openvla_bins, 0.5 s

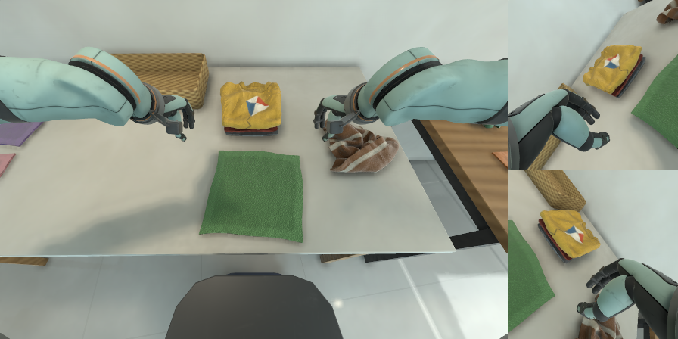R 161 -92 433, 0 51 86, -20 -84 50, 26, tips 13 20 104, 18 59 105, 3 58 105. L -160 -92 433, -1 51 86, -20 84 -50, 25, tips 13 -20 104, 18 -58 105, 3 -58 105. Base. Head 0 45. Camera 467, 0 -51 -86

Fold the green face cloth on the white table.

128 127 129 128 128 128 82 128 128 128 128 128 128 128 128 128 128 127 130 128 128 128 78 128 128 128 128 128 128 128 128 128 106 128 128 128 128
